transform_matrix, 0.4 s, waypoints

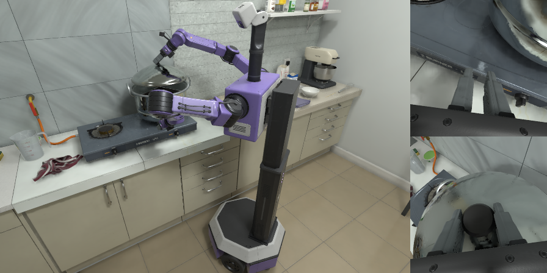R 706 -74 458, 72 25 -65, 34 -94 0, 45. L 538 157 137, 76 -24 -60, -29 -96 3, 20. Base. Camera -274 1063 779, 42 -75 -52, -87 -49 -1
right matrix: 0.612 0.335 0.716 0.706 0.219 -0.942 0.254 -0.074 0.760 0.002 -0.650 0.458; gripper: 0.045
left matrix: 0.585 -0.288 0.758 0.538 -0.153 -0.957 -0.245 0.157 0.797 0.027 -0.604 0.137; gripper: 0.020
base: 0.000 0.000 0.000

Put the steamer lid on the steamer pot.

right matrix: 0.607 0.337 0.720 0.708 0.220 -0.941 0.256 -0.073 0.764 0.003 -0.645 0.412; gripper: 0.035
left matrix: 0.584 -0.288 0.759 0.537 -0.154 -0.957 -0.245 0.156 0.797 0.026 -0.603 0.138
